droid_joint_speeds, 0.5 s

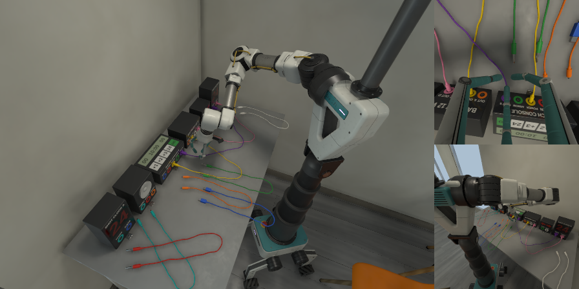R joints 62 64 -99 124 46 -77 40, 454 -322 80, 15 -19 -97, 86 51 3, 25, tips 0 -19 200, 16 9 199, -16 10 200. Torso joints 479. Base. Camera 576 498 1029, -18 -66 -73, -98 22 4

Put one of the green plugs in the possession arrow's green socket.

[-0.15, -0.05, 0.06, 0.11, -0.08, -0.17, 0.80, 0.86, 0.000, 0.000, 0.000, 0.000, 0.000, 0.000, 0.000, 0.000, 0.000, 0.000, 0.000, 0.000, 0.000]
